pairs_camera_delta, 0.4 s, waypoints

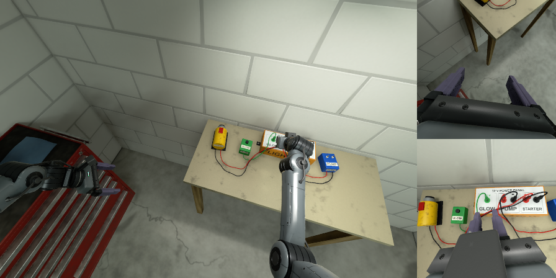R 344 8 869, 8 -11 99, 99 10 -7, 26. L -375 157 726, 48 22 85, 40 80 -44, 94. Base. Camera 920, 0 -56 -83

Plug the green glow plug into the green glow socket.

R: position x=-3 y=-1 z=-42 rotation rx=-0.1 ry=+0.0 rz=+0.0 | L: position x=+0 y=+0 z=+0 | base forward=+0 left=+0 turn_left=+0.0
